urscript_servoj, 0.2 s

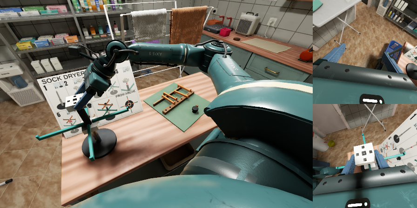R joints 83 53 -80 107 -74 49 -24, 496 -87 270, 24 72 -65, 95 -32 0, 53. L joints 59 121 -54 138 -108 44 47, 375 445 327, 76 14 -63, 18 -98 0, 110. Torso joints 471. Base. Head -43 44. Camera 89 -57 553, 53 -50 -69, -69 -73 0
servoj([1.4565, 0.9268, -1.3949, 1.8663, -1.2955, 0.8573, -0.4191]) # right
rq_move(131) # right
servoj([1.0260, 2.1192, -0.9358, 2.4012, -1.8798, 0.7630, 0.8222]) # left
rq_move(0) # left
set_torso([0.471])
set_base([0.000, 0.000, 0.0000])
set_head([-0.7591, 0.7599])

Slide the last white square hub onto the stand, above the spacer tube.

servoj([1.4531, 0.9291, -1.3959, 1.8682, -1.2966, 0.8561, -0.4203]) # right
rq_move(152) # right
servoj([1.0265, 2.1199, -0.9353, 2.4021, -1.8795, 0.7634, 0.8225]) # left
set_base([0.000, 0.000, 0.0001])
